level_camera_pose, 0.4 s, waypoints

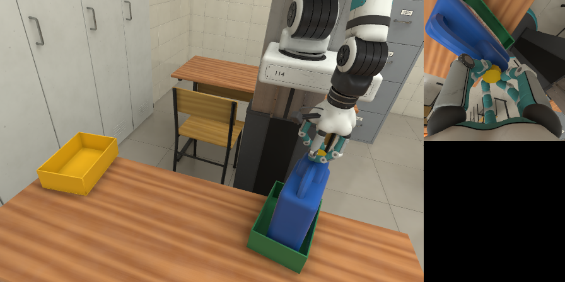R 300 377 540, -1 99 10, 62 -8 78, 37, tips 0 -22 144, 14 14 138, -5 26 143, -30 8 143, -10 -23 141. Camera 649, 5 56 83, 100 -9 0
R575594385499599510562492578037t500500500i500500500m500500500r500500500l500500500

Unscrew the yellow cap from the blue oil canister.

R576594386500599511524489596034t500499500i500500499r499499500
